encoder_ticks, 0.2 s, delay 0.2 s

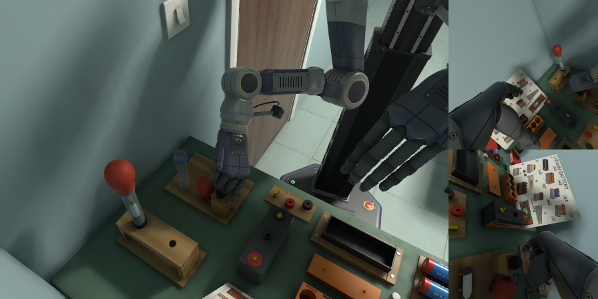R joints -30 25 72 98 10 -79 -86, 497 -331 927, 20 -29 -94, 83 55 1, 32, tips 15 15 125, 15 81 126, 6 43 74, -10 40 66, -22 39 59. L joints 0 65 -44 89 38 -89 29, 523 -87 1182, 3 -16 -99, -85 52 -11, 96, tips 15 12 123, 21 -106 124, 4 -106 125, -13 -107 122, -28 -104 102. Torso joints 690. Base. Camera 871 -189 1524, -61 -23 -76, -37 93 1
1701,2327,2866,3158,2159,1150,1074,32,15,15,125,15,81,126,6,43,74,-10,40,66,-22,39,59,2052,2789,1548,3062,2480,1031,2377,96,15,12,123,21,-106,124,4,-106,125,-13,-107,122,-28,-104,102,690,0,0,2048

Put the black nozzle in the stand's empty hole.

1700,2313,2869,3133,2174,1179,1065,24,15,20,125,15,73,126,7,43,75,-10,40,66,-21,39,60,2052,2788,1548,3062,2480,1031,2377,96,15,12,123,21,-106,124,4,-106,125,-13,-107,122,-28,-104,102,690,0,0,2048
